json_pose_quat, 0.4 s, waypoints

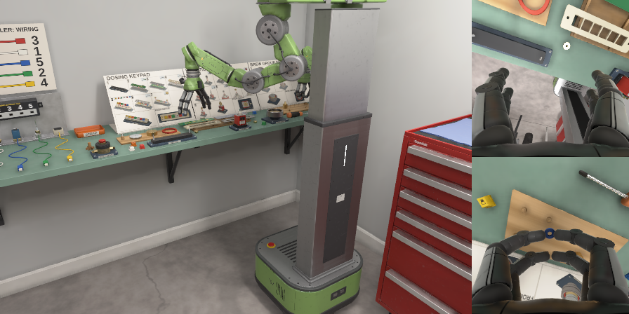R 497 -347 919, 1 0 -100, -41 91 -1, 11, tips 18 -14 130, 18 13 131, -18 9 129, -18 -9 129. L 356 427 988, -1 0 -100, 29 -96 0, 126, tips 18 74 147, 18 -74 147, -18 -74 147, -18 74 147. Base. Camera -1140 1091 1407, 80 -47 -38, -51 -86 -1
{"right": {"position": [0.497, -0.347, 0.919], "rotation": [0.004, -0.208, 0.978, -0.002], "gripper": 0.011, "thumb": [0.018, -0.014, 0.130], "index": [0.018, 0.013, 0.131], "middle": [-0.018, 0.009, 0.129], "ring": [-0.018, -0.009, 0.129]}, "left": {"position": [0.356, 0.427, 0.988], "rotation": [0.001, -0.989, -0.148, 0.003], "gripper": 0.126, "thumb": [0.018, 0.074, 0.147], "index": [0.018, -0.074, 0.147], "middle": [-0.018, -0.074, 0.147], "ring": [-0.018, 0.074, 0.147]}, "base": [0.000, 0.000, 0.000]}

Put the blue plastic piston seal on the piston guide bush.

{"right": {"position": [0.543, -0.253, 0.971], "rotation": [0.002, -0.209, 0.978, 0.000], "gripper": 0.000, "thumb": [0.018, -0.011, 0.129], "index": [0.018, 0.008, 0.129], "middle": [-0.018, 0.008, 0.129]}, "left": {"position": [0.356, 0.428, 0.987]}}
